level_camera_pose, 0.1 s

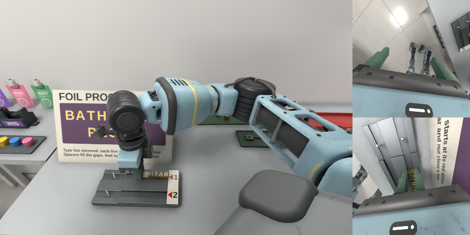R -105 404 270, 0 100 -1, 2 1 100, 16. L -317 144 -35, 0 100 -1, 76 0 65, 110. Base. Head -40 38. Camera 1251, 0 61 79, 100 0 0
R474601318500600499502501600016 L421536241500600499576500565110 B500500500 E500500

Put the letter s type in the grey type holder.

R474603318500600499502501600000 E501500
